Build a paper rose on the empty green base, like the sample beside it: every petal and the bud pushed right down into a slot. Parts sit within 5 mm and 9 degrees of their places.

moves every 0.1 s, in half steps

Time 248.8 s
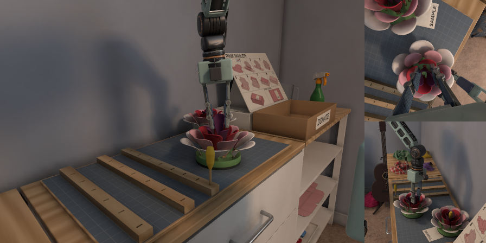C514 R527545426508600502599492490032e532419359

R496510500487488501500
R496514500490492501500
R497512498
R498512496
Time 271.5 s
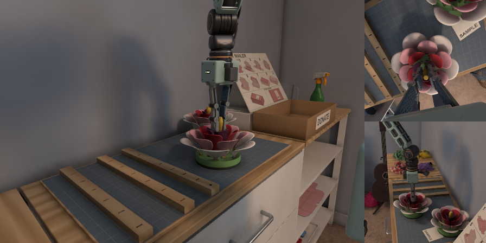C514 R526546420497600502579501561017e543413360

R497496501499500494500
R496498500499500490500
hold
R498500499
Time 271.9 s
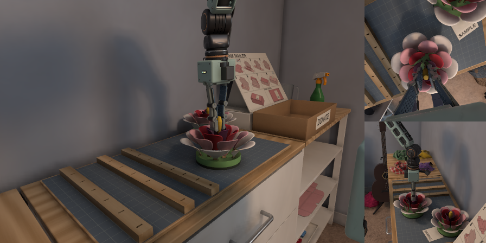C514 R525545420501600501579498561017e541414359

hold
hold
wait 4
R498502499
R498504499
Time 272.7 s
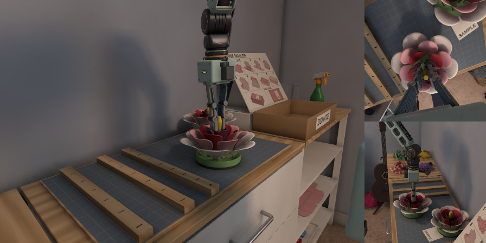C514 R525545420501600501579498561017e541414359

hold
R500502500
hold
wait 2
R501500498
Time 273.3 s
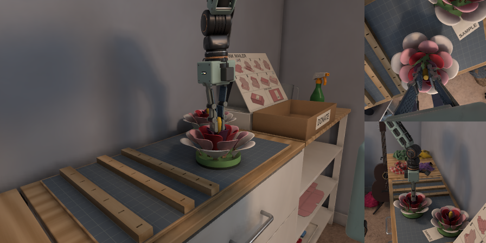C514 R525546420501600501579498561017e540414359

hold
R503500499
R503502499
R500506500
